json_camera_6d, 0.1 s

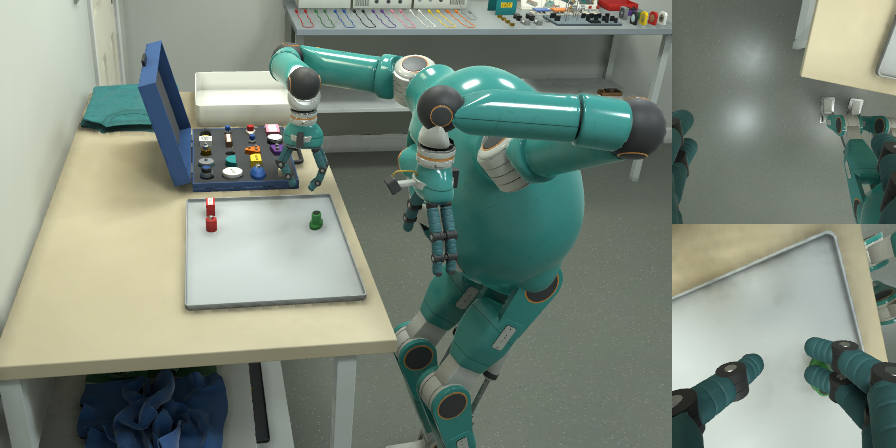R -77 -99 1775, -3 88 47, 99 10 -12, 30, tips 0 -24 146, 12 23 147, -12 23 147. L 149 33 1273, -4 89 46, -30 -45 84, 126, tips 0 75 145, 12 -74 147, -12 -74 147. Base. Camera 827, 4 -88 -46
{"right": {"position": [-0.077, -0.099, 1.775], "rotation": [0.152, -0.461, 0.874, 0.988, 0.100, -0.120], "gripper": 0.030, "thumb": [0.000, -0.024, 0.146], "index": [0.012, 0.023, 0.147], "middle": [-0.012, 0.023, 0.147]}, "left": {"position": [0.149, 0.033, 1.273], "rotation": [-0.952, 0.102, -0.289, -0.303, -0.451, 0.839], "gripper": 0.126, "thumb": [0.000, 0.075, 0.145], "index": [0.012, -0.074, 0.147], "middle": [-0.012, -0.074, 0.147]}, "base": [0.000, 0.000, 0.000]}

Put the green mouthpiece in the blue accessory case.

{"right": {"position": [-0.054, -0.072, 1.726], "rotation": [0.199, -0.452, 0.870, 0.980, 0.120, -0.161], "gripper": 0.030, "thumb": [0.000, -0.024, 0.146], "index": [0.012, 0.023, 0.147], "middle": [-0.012, 0.023, 0.147]}, "left": {"position": [0.148, 0.034, 1.273], "rotation": [-0.952, 0.102, -0.289, -0.303, -0.453, 0.839], "gripper": 0.126, "thumb": [0.000, 0.075, 0.145], "index": [0.012, -0.074, 0.147], "middle": [-0.012, -0.074, 0.147]}, "base": [0.000, 0.000, 0.000]}
